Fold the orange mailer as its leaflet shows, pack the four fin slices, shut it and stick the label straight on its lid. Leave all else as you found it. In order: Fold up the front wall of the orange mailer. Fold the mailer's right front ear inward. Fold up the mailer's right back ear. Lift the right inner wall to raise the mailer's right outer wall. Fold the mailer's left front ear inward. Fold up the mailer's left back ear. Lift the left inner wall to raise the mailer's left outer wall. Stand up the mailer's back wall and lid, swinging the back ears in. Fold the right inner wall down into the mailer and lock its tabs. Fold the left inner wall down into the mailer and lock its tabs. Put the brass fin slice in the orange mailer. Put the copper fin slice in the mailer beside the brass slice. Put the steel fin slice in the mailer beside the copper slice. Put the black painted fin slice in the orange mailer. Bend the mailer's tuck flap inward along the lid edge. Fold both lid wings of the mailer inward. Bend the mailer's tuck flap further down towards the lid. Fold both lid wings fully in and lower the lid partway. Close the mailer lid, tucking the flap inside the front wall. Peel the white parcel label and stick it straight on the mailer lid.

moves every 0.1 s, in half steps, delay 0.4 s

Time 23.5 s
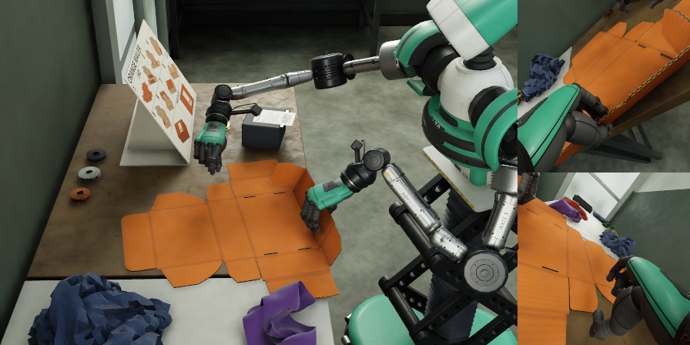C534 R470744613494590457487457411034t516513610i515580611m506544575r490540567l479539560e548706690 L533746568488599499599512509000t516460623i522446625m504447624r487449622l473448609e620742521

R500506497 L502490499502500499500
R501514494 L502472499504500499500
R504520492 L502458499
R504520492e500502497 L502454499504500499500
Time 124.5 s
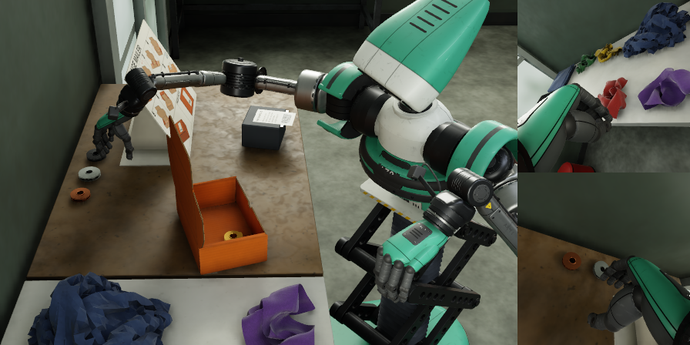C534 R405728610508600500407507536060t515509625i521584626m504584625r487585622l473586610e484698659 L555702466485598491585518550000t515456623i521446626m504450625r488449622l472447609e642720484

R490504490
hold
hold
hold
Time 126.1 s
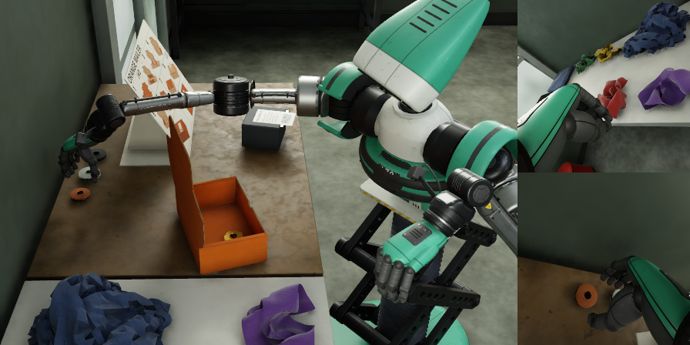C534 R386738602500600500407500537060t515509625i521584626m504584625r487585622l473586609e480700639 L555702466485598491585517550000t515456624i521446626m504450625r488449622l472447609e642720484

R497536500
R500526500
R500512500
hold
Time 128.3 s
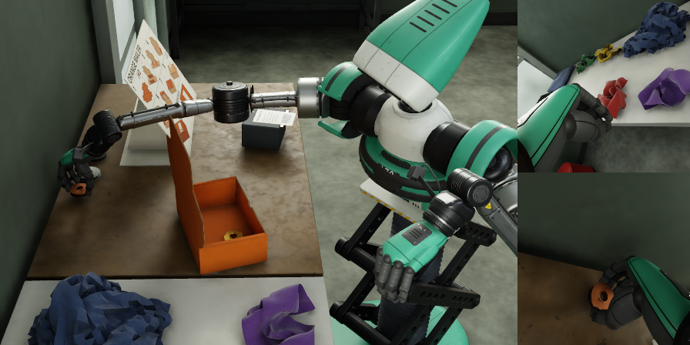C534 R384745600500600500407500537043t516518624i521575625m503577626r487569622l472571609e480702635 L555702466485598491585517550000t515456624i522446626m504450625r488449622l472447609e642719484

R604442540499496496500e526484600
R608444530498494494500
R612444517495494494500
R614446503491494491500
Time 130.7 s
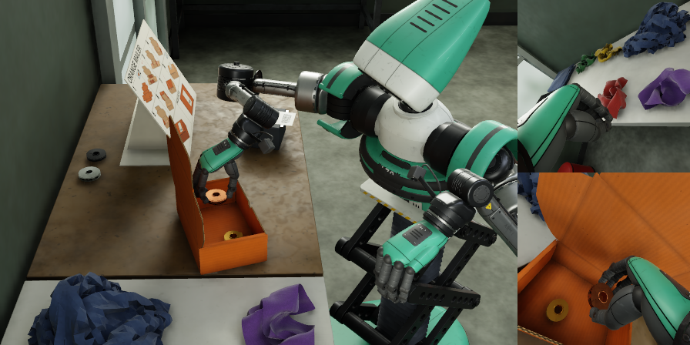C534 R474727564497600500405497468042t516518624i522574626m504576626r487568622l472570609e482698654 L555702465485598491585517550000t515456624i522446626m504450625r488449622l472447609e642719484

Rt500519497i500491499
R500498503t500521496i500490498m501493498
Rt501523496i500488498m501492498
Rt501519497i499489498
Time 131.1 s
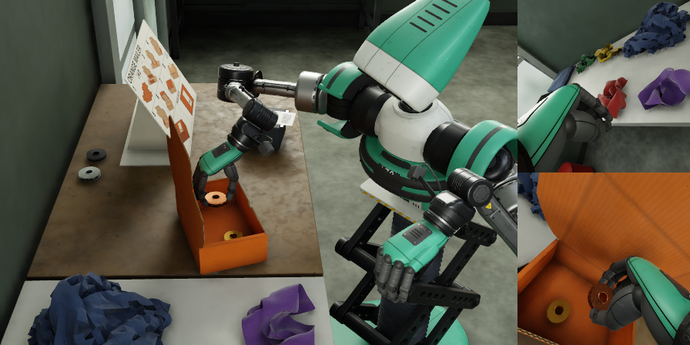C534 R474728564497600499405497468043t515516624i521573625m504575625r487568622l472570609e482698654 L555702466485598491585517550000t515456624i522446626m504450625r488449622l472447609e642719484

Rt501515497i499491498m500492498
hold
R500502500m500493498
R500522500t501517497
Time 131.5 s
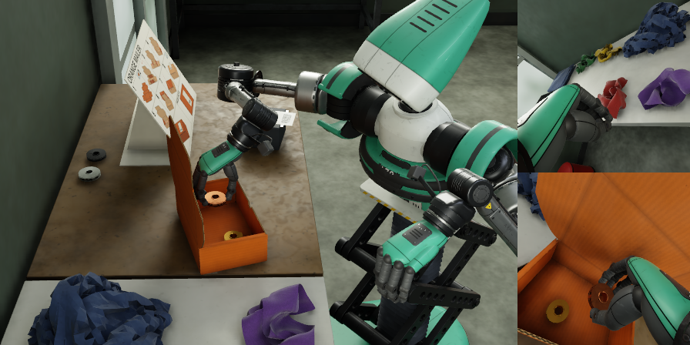C534 R474728564497600499405497468043t515517624i522574626m504576625r487568622l472570609e482698655 L555702466485598491585517550000t515456624i522446626m504450625r488449622l472447609e642719484

R497546500t501520497i500490498m501492498 Lt500499499
R493564498t502522496i500489498
R490572497t502523496
R492564499t501520496i499490498m500492498 Lt500498499
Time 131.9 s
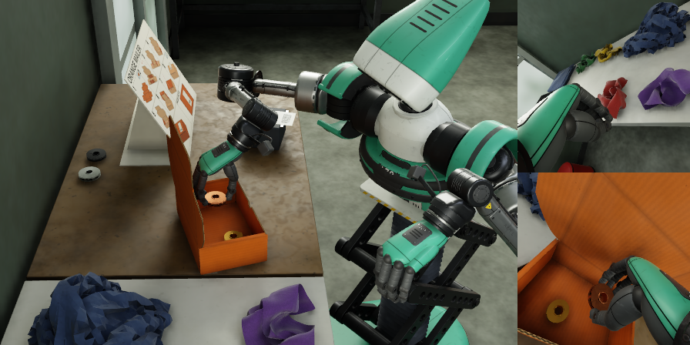C534 R474728564497600499405497468043t515517624i521573625m504575625r487568622l472570609e482698655 L555702466485598491585517550000t515456624i522446626m504450625r488449622l472447609e642719484

R494548499t501521496i499489498m500491498
R497536500t501519496
R500528500t501515497i500491498m500493498
R501518502
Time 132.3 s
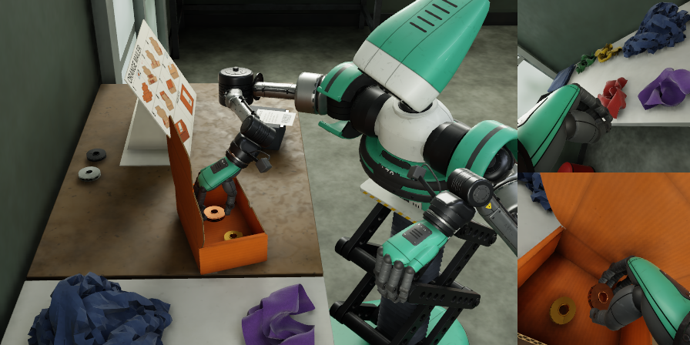C534 R473740564497600499405497468042t515517624i522573626m504575625r487568622l472570609e483703656 L555702466485598491585517550000t515456623i522447626m504450625r488449622l472447609e642719484

hold
Rt501517497
Rt501520496i499490498m501492498
Rt501517497i499492498m501493498
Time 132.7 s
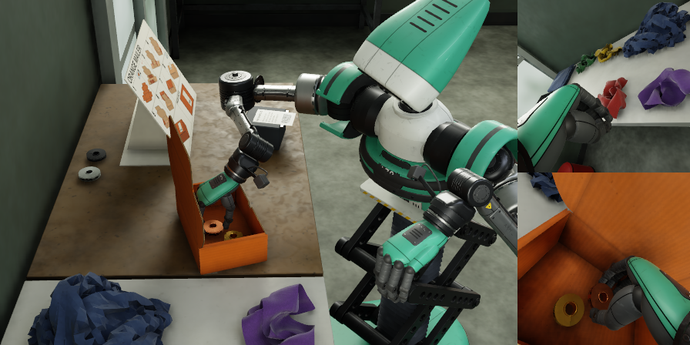C534 R472749564497600499405497468043t515517624i521574626m504575625r487568622l472570609e483706656 L555702466485598491585517550000t515456623i522447626m504450625r488449622l472447609e642719484

Rt500506499i500497499m500497499
Rt500499500i501500500m499500500
Rt500499500i500501500m500501500r500502500l500502500
Rt500498500i500502500m500502500r500503500l500503500
Rt500498500i500503500m500503500r500503500l500503500
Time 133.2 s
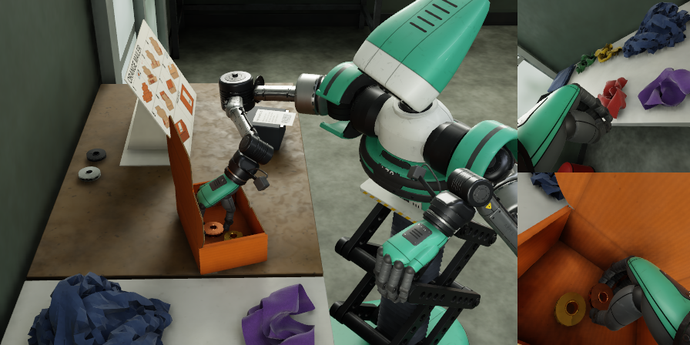C534 R472750564497600499405497468043t515517624i521574625m504575625r487568622l472570609e483706657 L555702466485598491585517550000t515456623i522447626m504450625r488449622l472447609e642719484

Rt500496500i500506500m500505500r500506500l500506500
Rt500493500i500509500m500508500r500512500l500514500
Rt500495500r500512500l501511500
Ri499504500r500510500 Lt501497500i499503499
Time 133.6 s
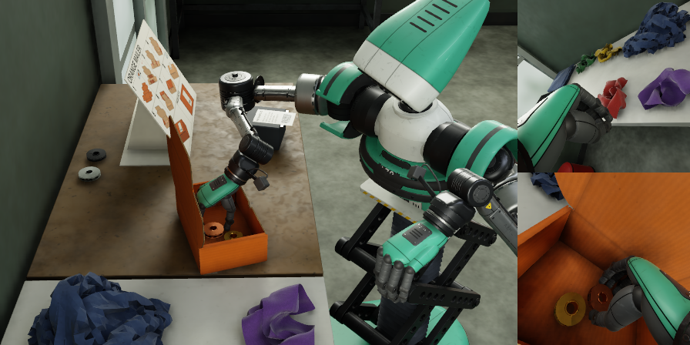C534 R472750564497600499405497468048t515514624i522576625m504577625r487570622l472572609e483706657 L555702466485598491585517550000t515456623i522447626m504450625r488449622l472447609e642719484

Rl500504500
Rm501501500
R500496500m501501500
R503474500t500501500l500501499e499484498
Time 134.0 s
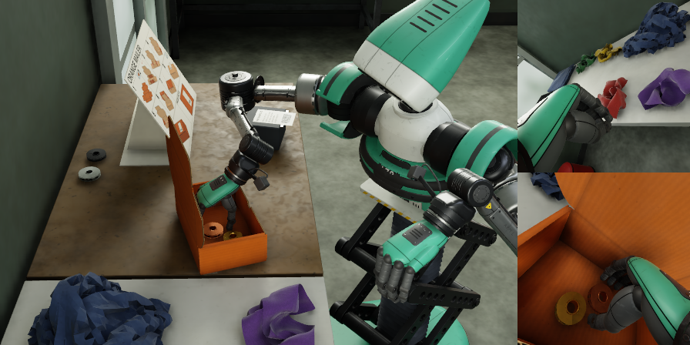C534 R472750564497600499405497468062t515508624i522584625m504585625r487582622l473585610e483706657 L555702466485598491585517550000t515456623i522447626m504450625r488449622l472447609e642719484

R504446502m500501500l499502499
R506414505 Lt500498499
R509396509500502500500m499500500l499502499 Li500503499
R501390529498510497500m500499500
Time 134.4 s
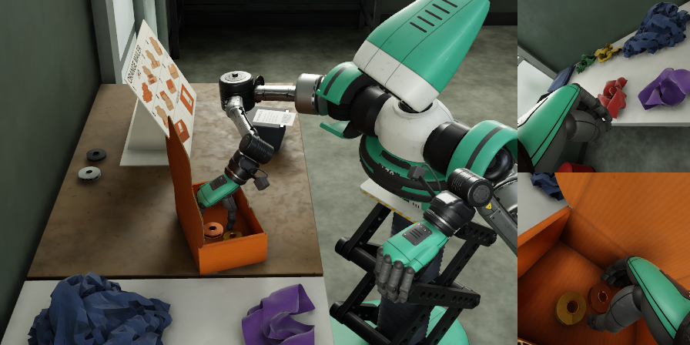C534 R472749564497600499405497468063t515508624i521585625m504585625r487586622l473588609e483706657 L555702466485598491585517550000t515456624i521446626m504450625r488449622l472447609e642719484

R490400557496520491500l500502499
R477418584494532485500
R470434601494540482500l499503499e524476564
R465444608493542480500
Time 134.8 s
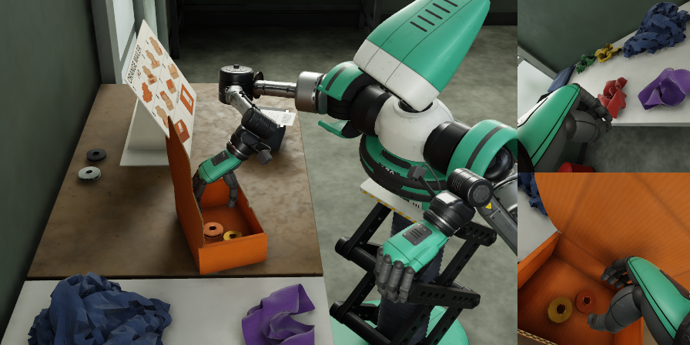C534 R473731565497600498405497470062t515508624i521585625m504586625r487586622l473586610e483700656 L555702466485598491585517550000t515456624i521446626m504450625r488449622l472447609e642719484

R462448607493542480500
R448458602495542484500
R432472594498540487500
R412496569502532493500
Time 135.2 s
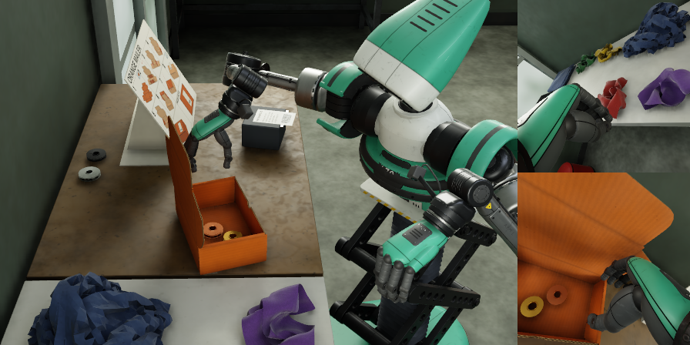C534 R470715580505600494401504489062t515508624i521585625m504585625r487586622l474585610e486695666 L555702466485598491585517550000t515456624i521446626m504450625r488449622l472447609e642719484

R395520547509524499500
R387536528512518503500
R384542518512514506500
R386544514512512506500
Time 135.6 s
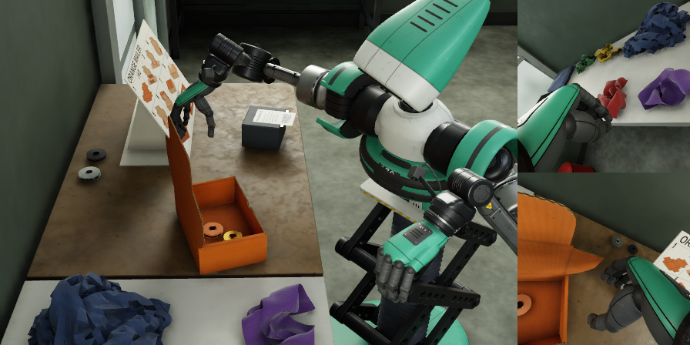C534 R458706603514598486404517522062t515508624i521585625m504585625r487586622l473585610e493694677 L555702466485598491585518550000t515456624i521446626m504450625r488449622l472447609e642719484

R387544515512512506500e479502461
R387546518511514509500e480502460
R388546520510514510500e480504455
R392552525509516509500e480508453
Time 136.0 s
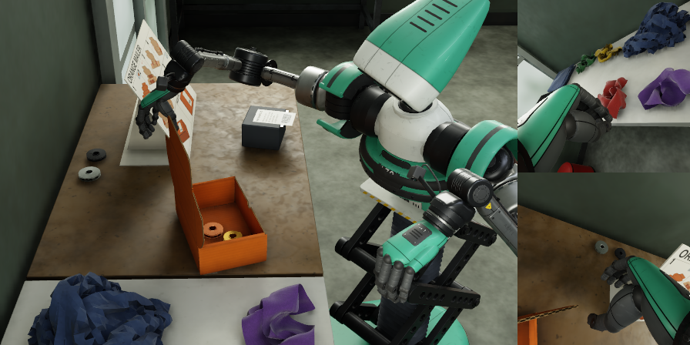C534 R434713610512599492407514535062t515508624i521585625m504585625r487586622l473585610e491695674 L555702466485598491585517550000t515456624i521446626m504450625r488449622l472447609e642719484

R394556528506516508500e479506448
R396556531504516509500
R401554530503516510500
R420546526503514510500
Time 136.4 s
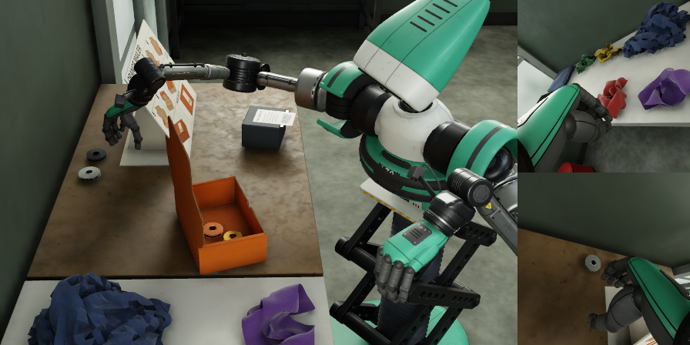C534 R411723615508600498411508545062t515508624i521585625m504585625r487586622l473585610e486696665 L555702466485598491585518550000t515456624i521446626m504450625r488449622l472447609e642719484

R441534518501510509500
R467518509
hold
hold
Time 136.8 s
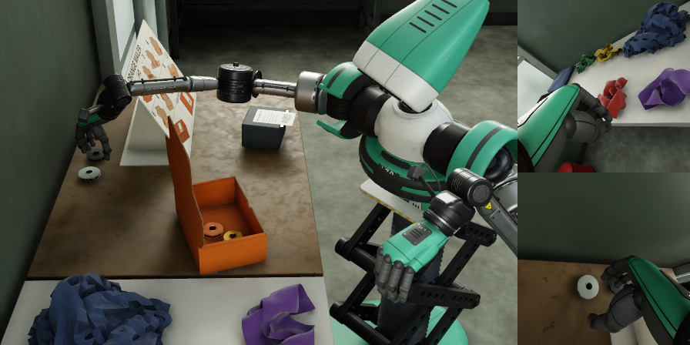C534 R390734622504600500417503555062t515508624i521585625m504585625r487586622l473585610e482698653 L555702466485598491585518550000t515456624i521446626m504450625r488449622l472447609e642720484

hold
R500524500t500498500i500502500m500502500r500502500l500504499
R500546503t500494500i500506500m500506500r500506500l500506498
R498552504l499507498
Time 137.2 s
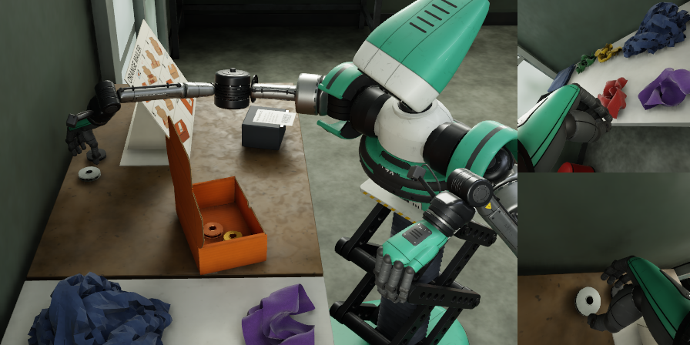C534 R384737624501600500419501558062t515508624i521585625m504585625r487586622l473585610e481699646 L555702466485598491585517550000t515456624i521446626m504450625r488449622l472447609e642720484

R498544504l499506498
R500538500
R500530500
R500518500
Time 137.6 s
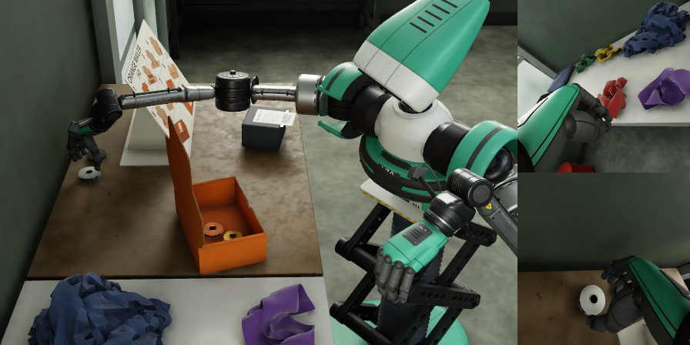C534 R384744625501600500418500558069t515505624i521589625m504589625r487590622l473588610e481701647 L555702466485598491585517550000t515456624i521446626m504450625r488449622l472447609e642720484

hold
hold
Rt500506500i500494500m500494500r500496499l500495501
R500498500t500512500i500488500m500488500r500490499l500489501
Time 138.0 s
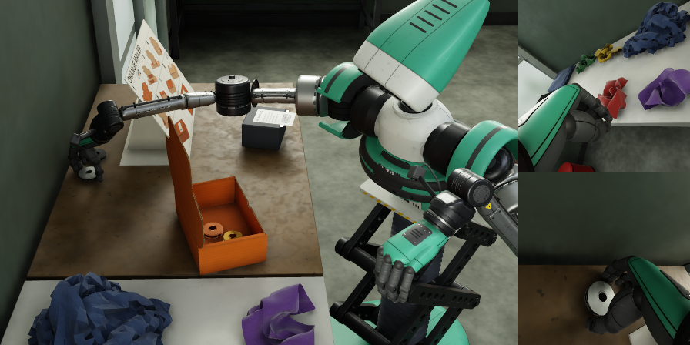C534 R384751625501600500418500558073t515503624i521591625m504591625r487592622l472593608e481704647 L555702466485598491585517550000t515456624i521446626m504450625r488449622l472447609e642720484

Rt500513500i500488500m500488500r500489500l500489501
Rt500511500i500488500m500488500r500488500l500488500
Rt500499500i500499500m500499500r500493500l500495500
Rt500508500i500497500
Rt501517498i500494499m500498499
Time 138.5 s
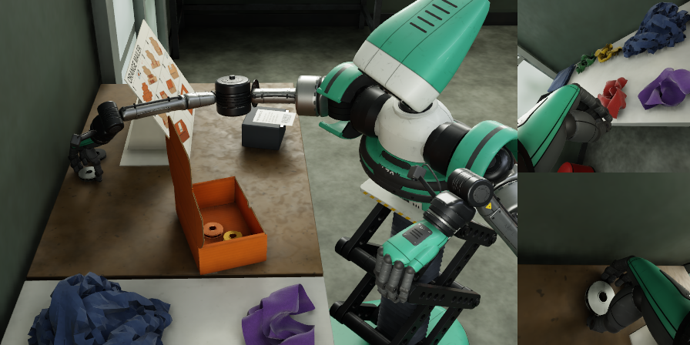C534 R384751625500600501418500558062t515508624i521585625m504586625r487587621l473587609e481704648 L555702466485598491585517550000t515456624i521446626m504450625r488449622l472447609e642720484

R501496502t501523497i500490499m500496499
R501480502t501520497m500494499
R503458500t501521496i499486498m500490499r500497500l500498500
R506438498i499485498l500497500
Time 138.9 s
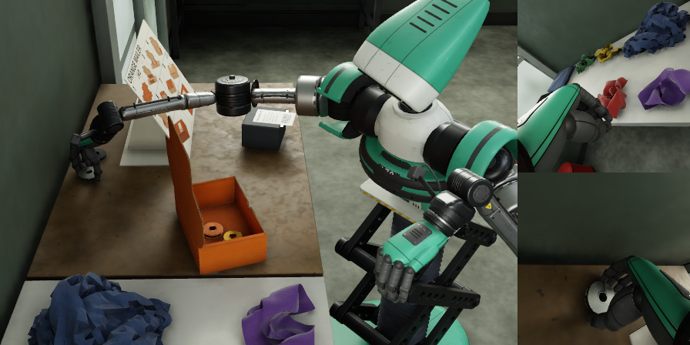C534 R384751625501600500418500558054t515511625i521579626m504581625r487576621l473577609e481704647 L555702466485598491585517550000t515456624i521446626m504450625r488449622l472447609e642720484

R516428495499498498500
R546430489498492494500e508476541
R579440482495488489500e518482569
R602450480492486486500
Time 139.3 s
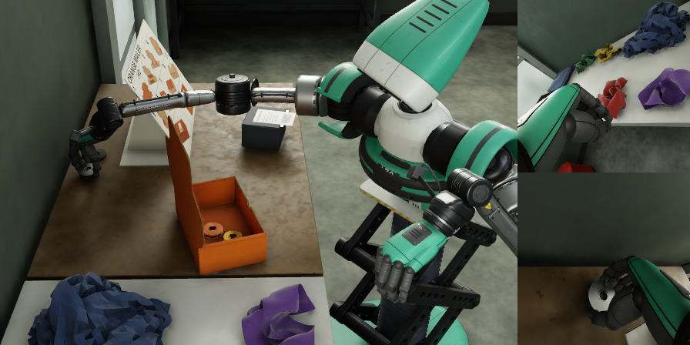C534 R384747625501600500418500558051t515515625i521580626m504581625r487575621l473577609e481703648 L555702466485598491585517550000t515456624i521446626m504450625r488449622l472447609e642720484

R611452476492484486500
R613454472492484486500
R612454470492488489500
R614458469490492493500
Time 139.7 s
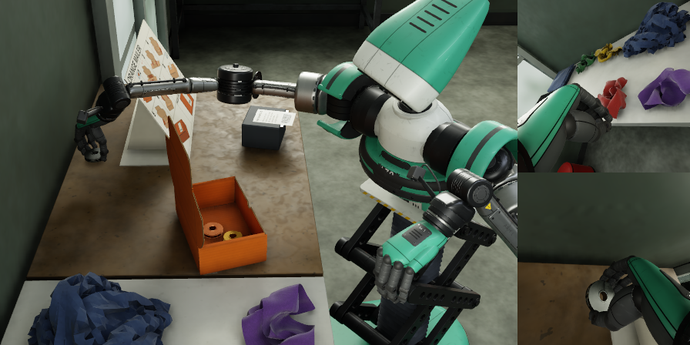C534 R393733622504600499416504554051t515514624i521579626m504580626r487573621l473575609e483698656 L555702465485598491585517550000t515456624i521446626m504450625r488449622l472447609e642719484

R615460471488494494500
R616462469489496495500
R615462468489498495500
R616464465490496497500
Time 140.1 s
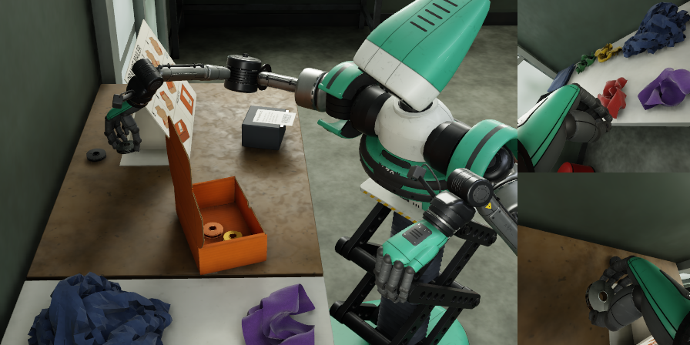C534 R416723616512599493412514545051t515514624i521579626m504580626r487573621l473575609e488697668 L555702466485598491585517550000t515456624i521446626m504450625r488449622l472447609e642719484

R613466462489492498500
R609480453493476500500e501490502
R599496442498460504500e498490497
R576514437505446506500
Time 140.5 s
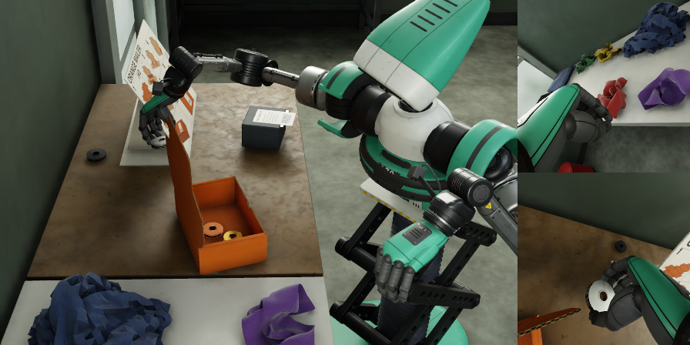C534 R440715609514598486411519541051t515514624i521579626m504580626r487573621l473575609e491696675 L555702466485598491585517550000t515456624i521446626m504450625r488449622l472447609e642719484

R556526437506438508500
R542532439507434510500
R539534442507434510500
R539534442507436510500
